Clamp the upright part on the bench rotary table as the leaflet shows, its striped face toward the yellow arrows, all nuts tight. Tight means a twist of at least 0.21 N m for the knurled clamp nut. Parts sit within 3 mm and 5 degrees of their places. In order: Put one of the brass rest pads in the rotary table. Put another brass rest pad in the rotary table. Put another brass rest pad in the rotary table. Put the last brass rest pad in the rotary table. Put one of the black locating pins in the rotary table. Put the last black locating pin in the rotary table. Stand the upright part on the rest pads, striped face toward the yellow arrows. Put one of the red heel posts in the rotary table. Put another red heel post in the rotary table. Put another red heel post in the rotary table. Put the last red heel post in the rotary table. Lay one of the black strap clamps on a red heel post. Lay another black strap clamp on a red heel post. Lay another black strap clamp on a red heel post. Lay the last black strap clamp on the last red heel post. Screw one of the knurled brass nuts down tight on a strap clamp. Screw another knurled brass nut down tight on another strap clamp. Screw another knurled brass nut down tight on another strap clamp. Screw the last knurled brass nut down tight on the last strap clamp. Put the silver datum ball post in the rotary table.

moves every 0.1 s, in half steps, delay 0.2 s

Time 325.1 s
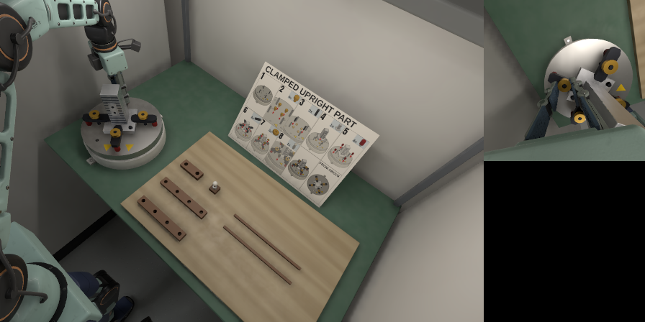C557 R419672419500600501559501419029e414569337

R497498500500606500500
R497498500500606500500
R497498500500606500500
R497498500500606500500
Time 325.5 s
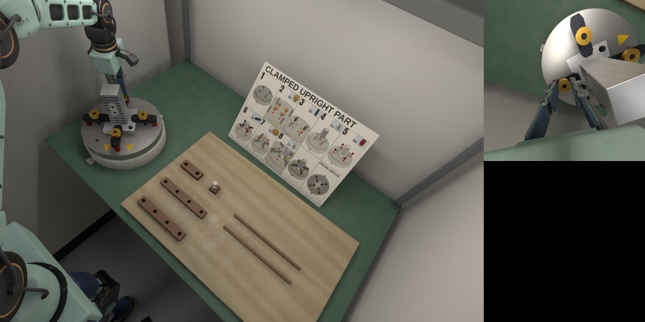C557 R419672419500600501481501402029e409570338

R497498500500604500500
R497498500500604500500
R498498501499598498500
R498498501499562498500
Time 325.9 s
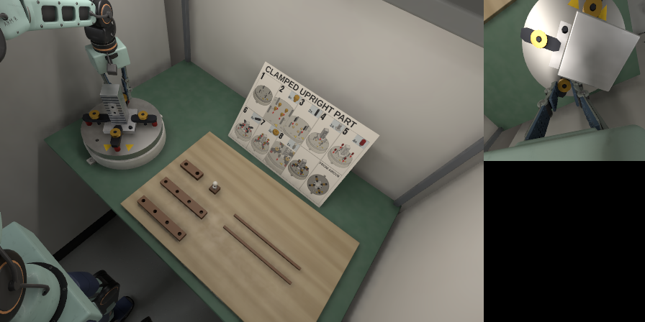C557 R419672419500600501416500446029e403571338

hold
hold
hold
R498498501502476499510e496498498
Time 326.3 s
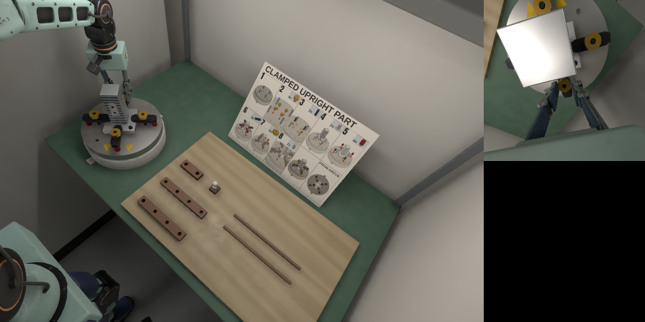C557 R419672419500600500401500490029e400573338

R498498501502450499509
R498498501500424500500
R502500499500404500500
R502502499500396500500
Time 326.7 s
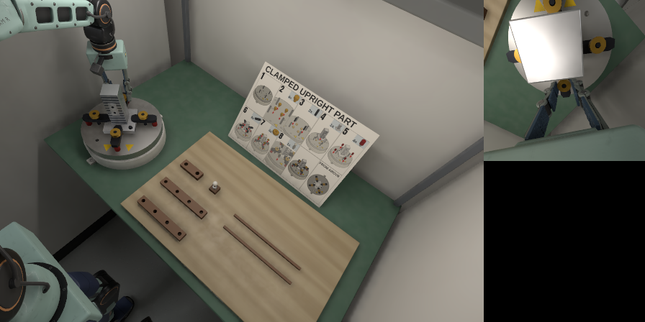C557 R419672419500600501404501472036e400572338

R502500499500392500500
R500500500500394500500
R502500499498394501500
R502500499498392501500
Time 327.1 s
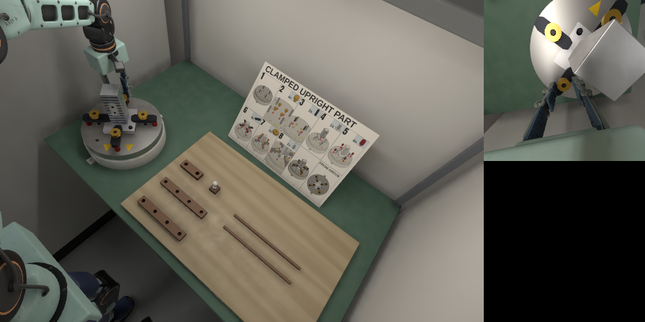C557 R419672419500600501451501413038e406570338

R500500500500394500500
R500500500500394500500
R500500500500392500500
R500500500500394500500
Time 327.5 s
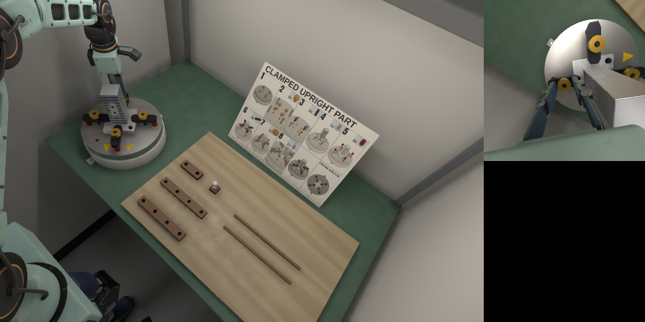C557 R419672419500600501529501404038e412569338

R500500500500394500500
R500500500500394500500
R500500500498394501500
R500500500497394500500
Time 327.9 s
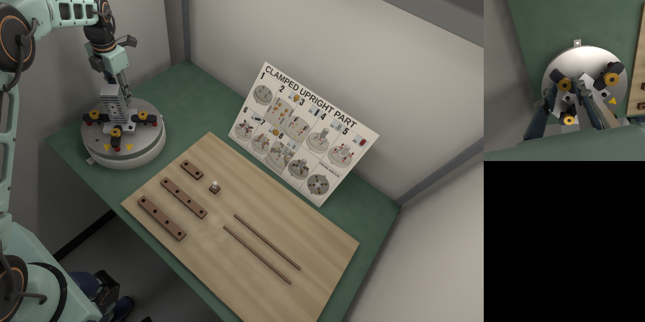C557 R419672419500600501590500456038e417569337

R500502500500392500500
R500500500500394500500
R500498500500392500500
R500500500500394500500
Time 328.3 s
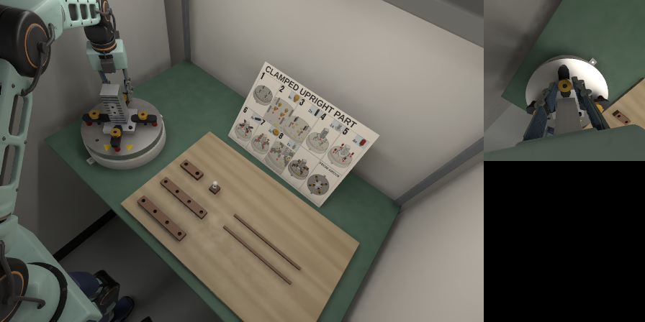C557 R419672419500600501594499535038e423569337

R502502499500394500500
R500500500498394501500
R500500500498392501500
R500502500500394500500
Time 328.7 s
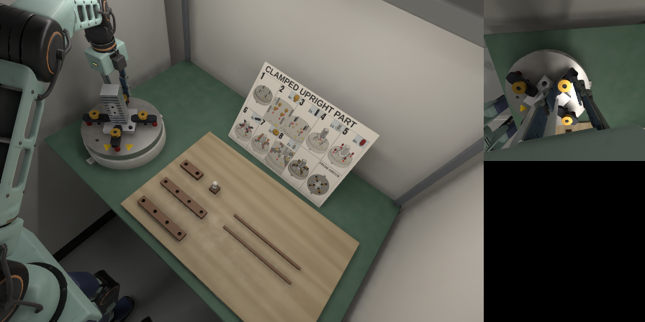C557 R419672419500600501538499592038e429570337

R500500500500394500500
R500500500500394500500
R500500500500402500500
R500500500500438500500
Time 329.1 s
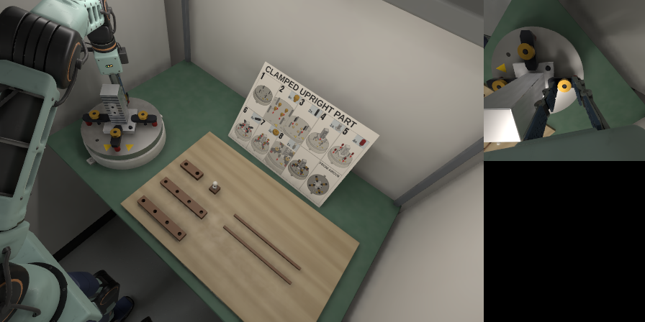C557 R419672419500600501458499591038e434573337

R500500500
R500500500500498500500
hold
R500500500500504500481
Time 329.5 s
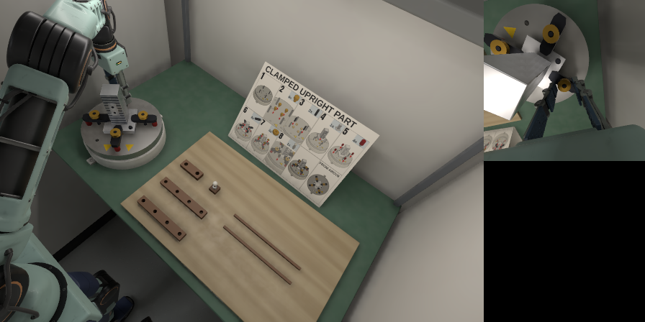C557 R419672419500600501421500562038e437574337

R500500500500522500500
R500500500500546500500
R500500500500576500500
R500500500500596500500
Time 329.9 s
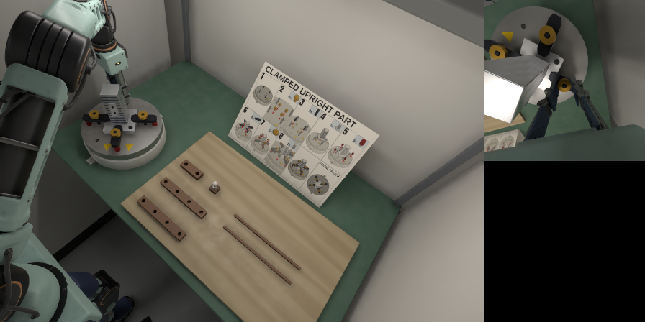C557 R419672419500600501429500571029e437574338

R500500500502606499500
R500500500502606499500
R500500500500606500500
R500500500500606500500
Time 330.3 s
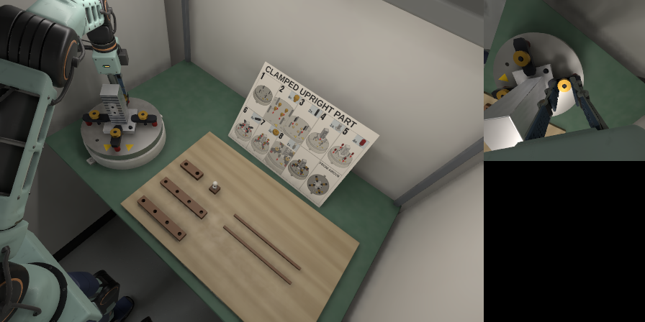C557 R419672419500600501495499600029e432572337

R499500498502608499500
R499500498502606499500
R499500498500606500500
R499500498500608500500
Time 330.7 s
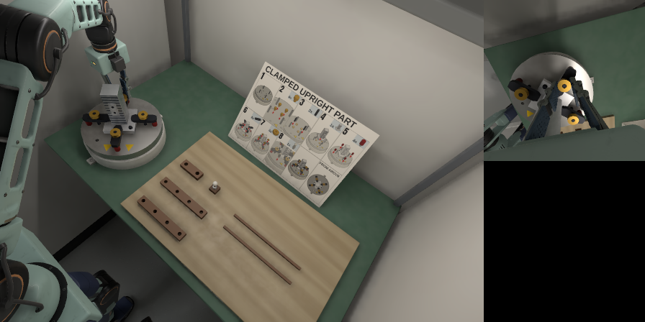C557 R419672419500600501569499573029e427570337

R499500498499608498500
R499500498500606500500
R499500498500606500500
R499500498500606500500
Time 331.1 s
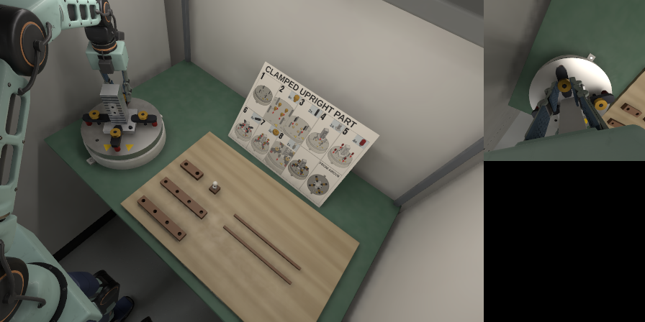C557 R419672419500600501600500499029e421569337

R497500500500608500500
R497500500500608500500
R497500500500606500500
R497500500500606500500
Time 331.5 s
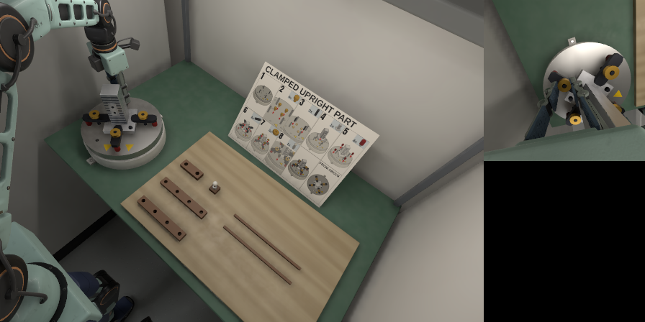C557 R419672419500600501568501427029e416569337

R497498500500606500500
R497498500500606500500
R497498500500608500500
R497498500500608500500
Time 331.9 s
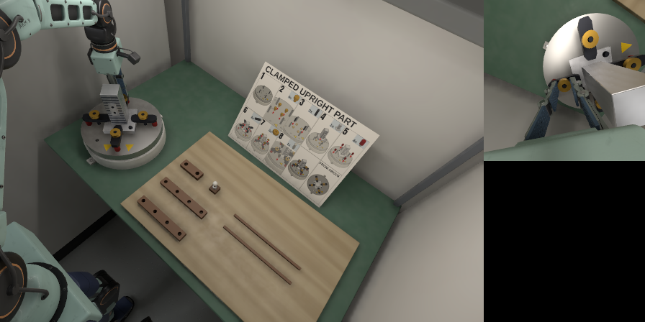C557 R419673419500600501494501400029e410570338

R497498500500604500500
R497498500500606500500
R497498500500606500500
R497498500500598500500
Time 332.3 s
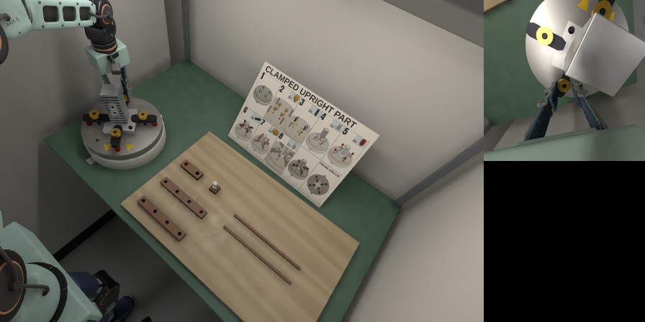C557 R419673419500600501423500436029e405571338

R498498501500562500500
hold
hold
R498498501500500500500
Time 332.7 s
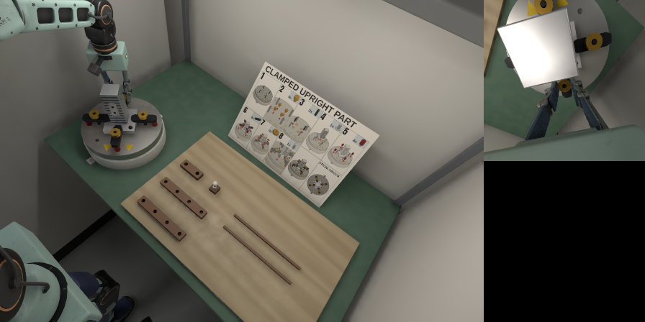C557 R419673419500600501401500489029e401573338

hold
R498498501502496499510
R498498501502478499500
R498498501500454500500e503500500
R502500499499428498500
R502502499499410498500
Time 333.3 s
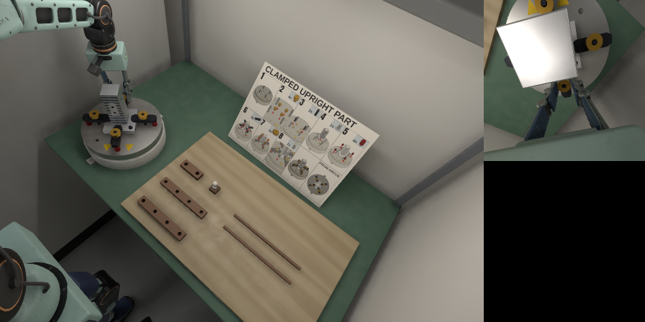C557 R419673419500600501402500483037e400572338

R502500499498402501500
R500500500498398501500
R500500500500398500500
R500500500500398500500
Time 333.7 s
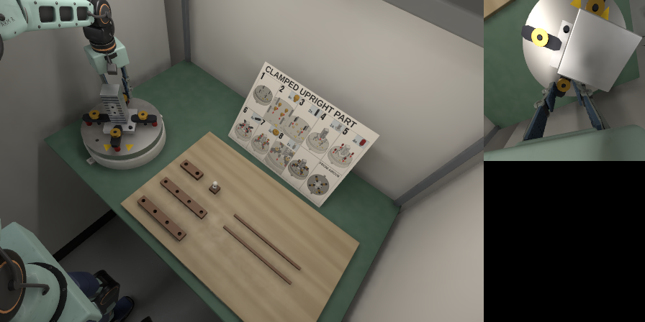C557 R419673419500600501431501428039e404571338

R502500499500400500500
R500500500500400500500
R500500500498400501500
R500500500498400501500
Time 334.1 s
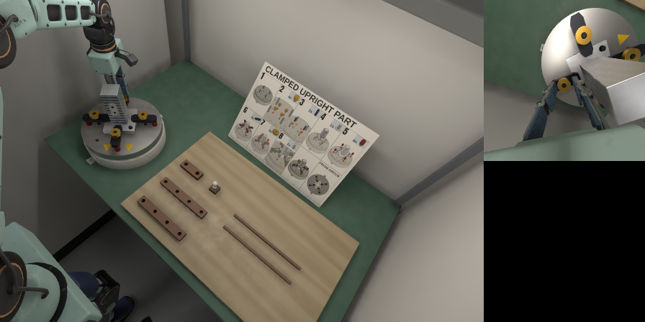C557 R419673419501600501502501400039e409570338

R500500500500400500500
R500498500500400500500
R500500500498402501500
R500502500498402501500
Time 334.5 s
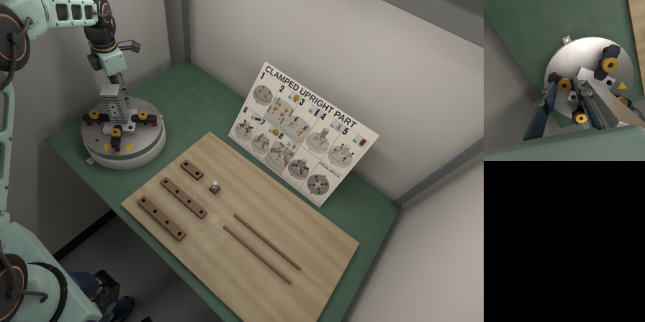C557 R419672419501600501571500430039e415569337

R500502500500398500500
R500500500500400500500
R500500500500400500500
R500500500500400500500
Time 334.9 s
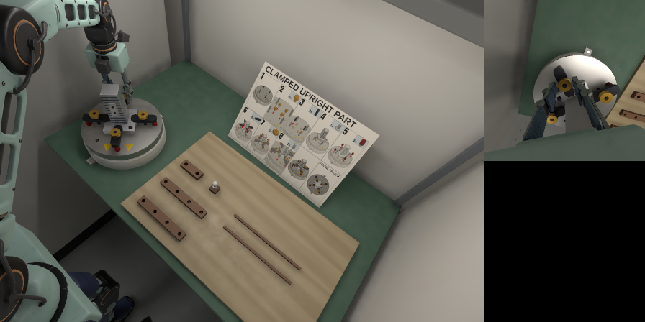C557 R419673419500600501600500499039e420569337

R500500500500398500500
R500500500498400501500
R500500500498400501500
R500500500500400500500
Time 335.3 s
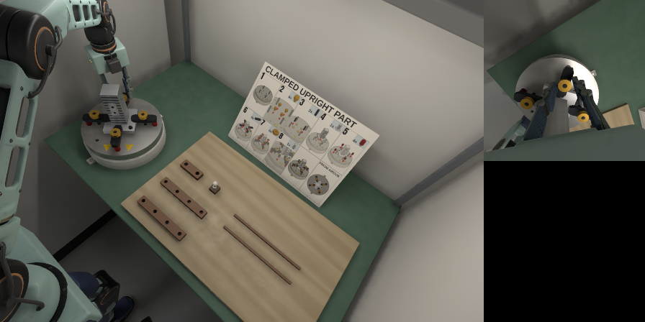C557 R419672419500600501573499568039e426570337

R500500500500398500500
R500500500500400500500
R500500500500400500500
R502500499500400500500
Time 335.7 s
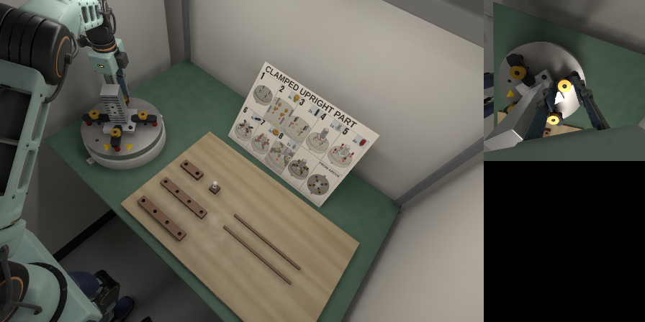C557 R419672419500600501505499600039e431571337

R500500500500400500500
R500502500500406500500
R500502500500442500500
R500500500500482500500
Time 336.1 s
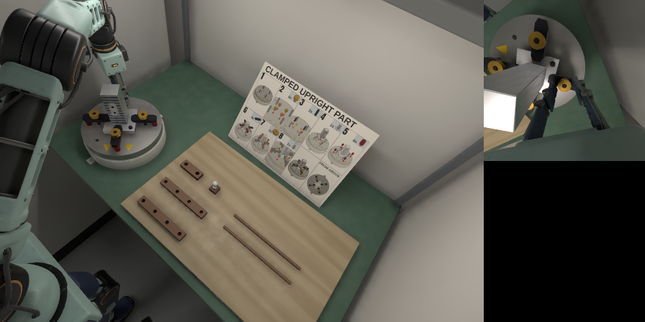C557 R419672419500600501434499575039e436573337

hold
hold
R500500500500522500480
R500500500500546500500
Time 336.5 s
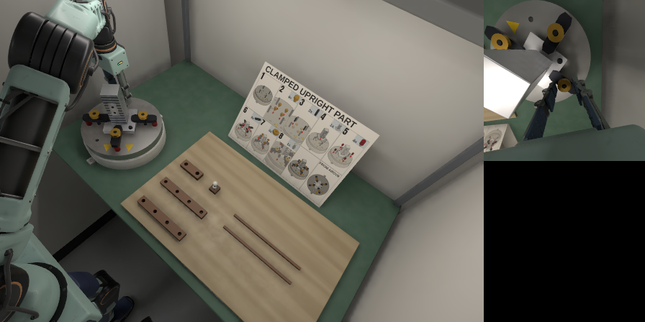C557 R419673419500600501417500555039e437574337

R498498501500572500500
R498500501500590500500
R500500500500598500500
R500500500500600500500
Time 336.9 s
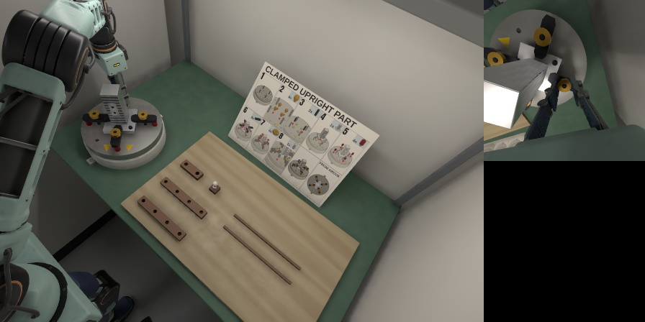C557 R419673419500600501439500579029e435573338

R500500500502602499500
R500500500502600499500
R500498500500602500500
R500498500500602500500
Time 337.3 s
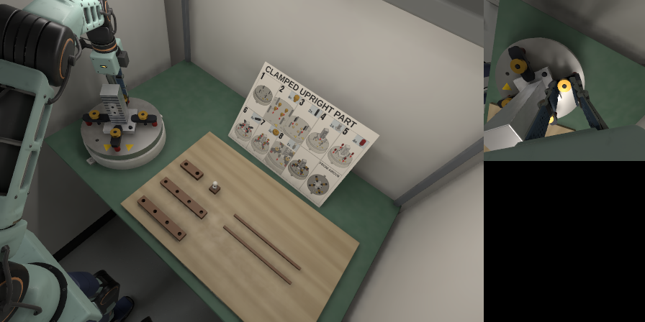C557 R419673419500600501510499599028e430571338

R499498498502600499500
R499498498502600499500
R499498498500600500500
R499498498500600500500
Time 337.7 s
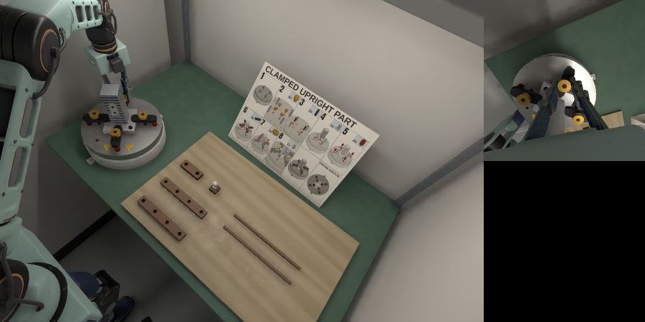C557 R419673419500600501577499563028e425570337

R499498498500600500500
R499498498500600500500
R499498498500600500500
R499498498500600500500
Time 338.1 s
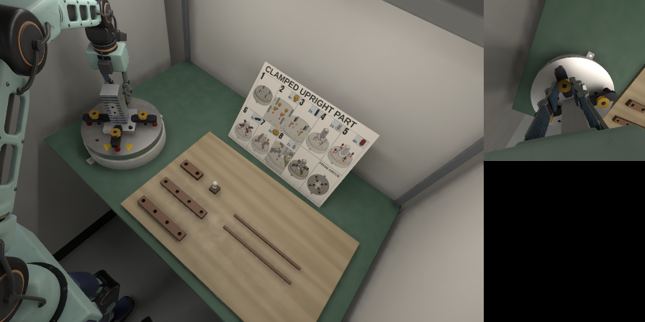C557 R419673419500600501600500492028e420569337

R497498500500602500500
R497498500500602500500
R497498500500600500500
R497498500500602500500
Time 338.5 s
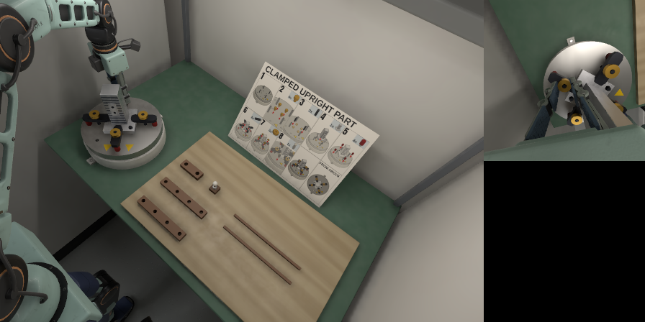C557 R419673419500600501566501425028e415569338

R497498500500602500500
R497498500499602498500
R497498500499602498500
R500500500500478500500
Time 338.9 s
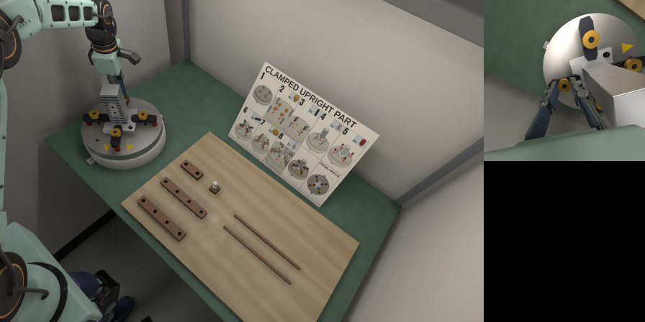C557 R419673419500600501496501400028e410570338

hold
hold
hold
hold
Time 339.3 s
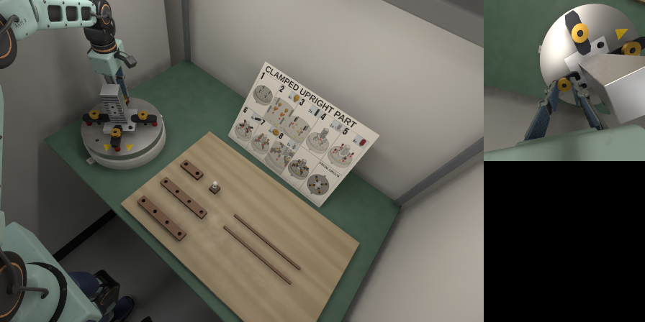C557 R419673419500600501485501401029e409570338

R502498499500510500500
R502498499500518500500
R502498499500512500500
hold
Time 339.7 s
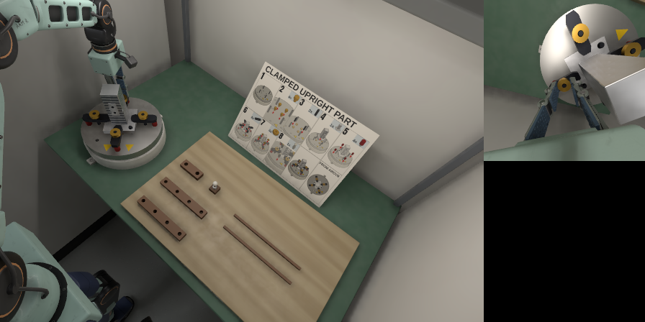C557 R419673419500600501483501402028e409570338

R502498499500502500500
hold
R500498500500504500500
R500498500500518500500
R500498500500532500500
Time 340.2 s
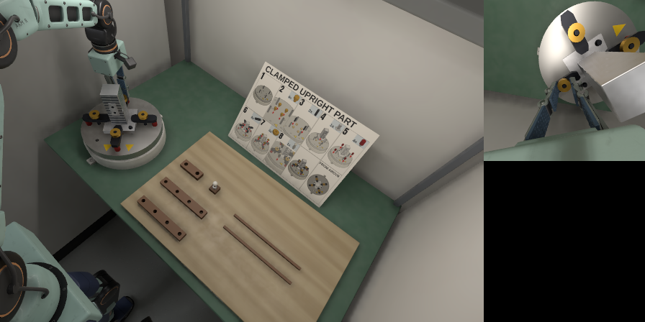C557 R419673419500600501477501403028e409570338

R500498500500526500500
hold
hold
hold
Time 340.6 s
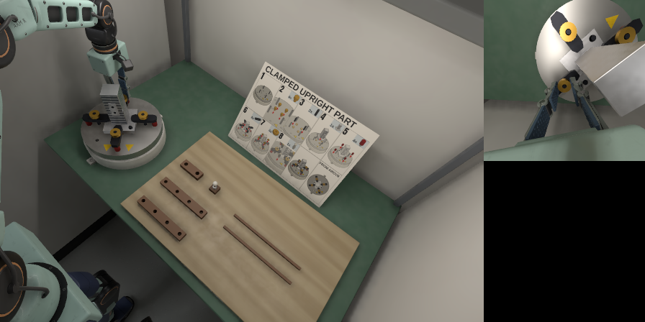C557 R419673419500600501463501407029e408571338

hold
R498496501
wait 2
R498496501500524500500
R498496501500542500500
R498496501500530500500
hold
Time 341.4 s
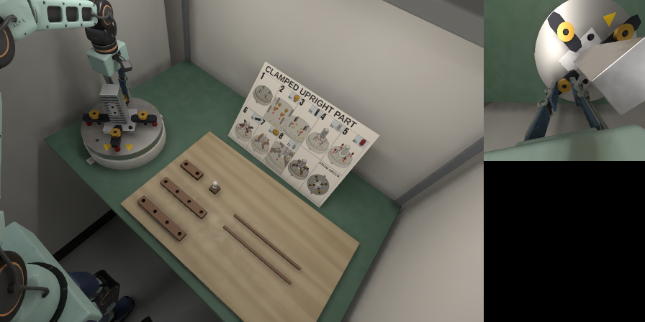C557 R419673419500600501456501410029e407571338

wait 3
R502494499
R503494498
hold
hold
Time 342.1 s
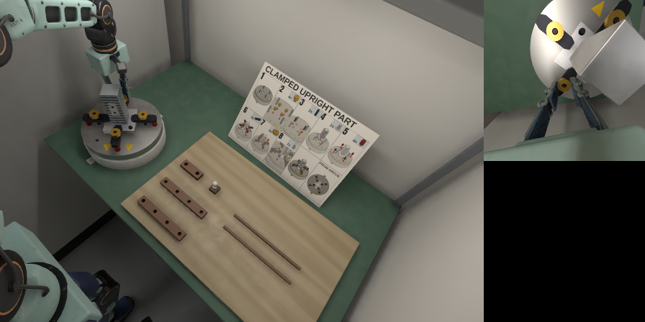C557 R419673419500600501445500417029e406571338

R503494498502518499500
R503494498502534499500
R502494499500526500500
hold
hold
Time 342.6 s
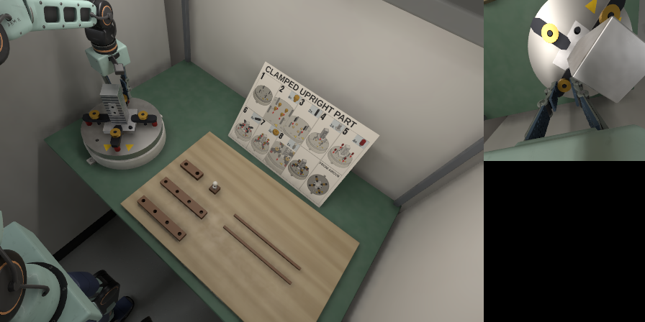C557 R419673419500600502434501425029e405571338

hold
R500494500500482500510
R500494500500460500500
R499494498500438500500
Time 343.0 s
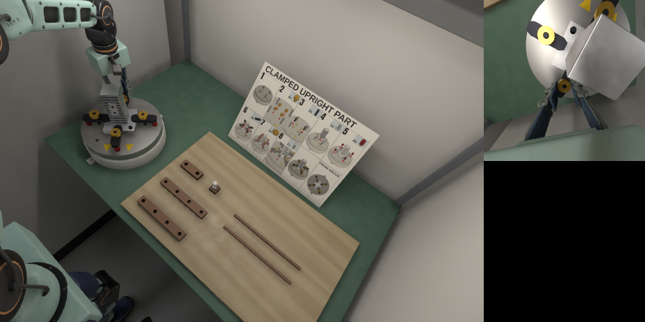C557 R419673419500600501433501426028e405571338

R499502496499422498500
R500504497499414498500
R499502498498412501500
R500500500498414501500
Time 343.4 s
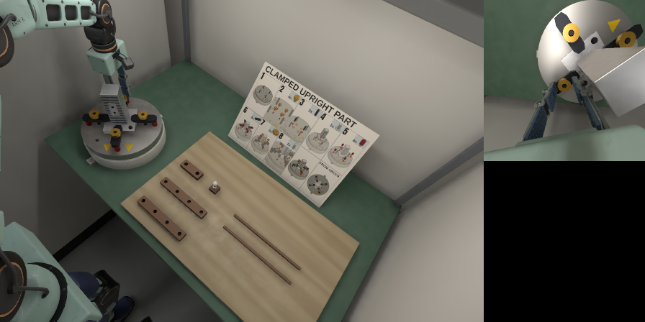C557 R419672419501600501478501403038e408570337

R500500500500414500500
R499500498500412500500
R502500499500420500500
R502500499500450500500
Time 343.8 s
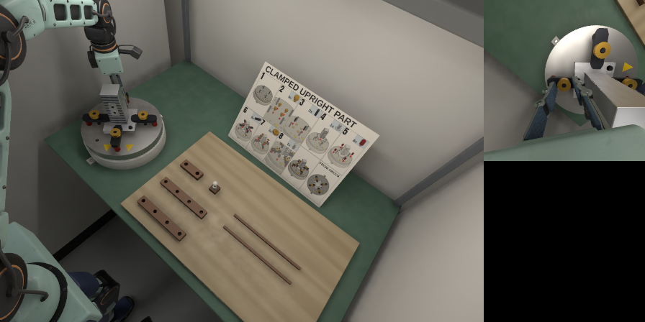C557 R419672419500600501543501409038e413569337

R500500500500484500500
hold
hold
hold
